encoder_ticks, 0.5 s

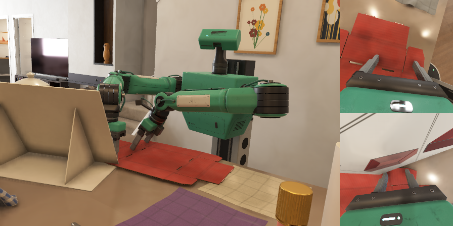R joints 96 3 -94 57 -84 87 -148, 716 41 942, 4 3 -100, 36 -93 -1, 50. L joints 101 32 -101 115 89 -52 14, 526 -12 938, 17 -48 -86, -94 -34 0, 98. Torso joints 549. Base. Camera 1220 813 1286, -70 -68 -20, -70 71 6
3140,2083,973,2693,1095,3035,365,50,3197,2411,897,3351,3065,1460,2208,98,549,0,0,2048

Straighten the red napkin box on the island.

3151,2117,977,2766,1099,3039,413,50,3195,2416,914,3324,3118,1441,2149,92,550,0,0,2048
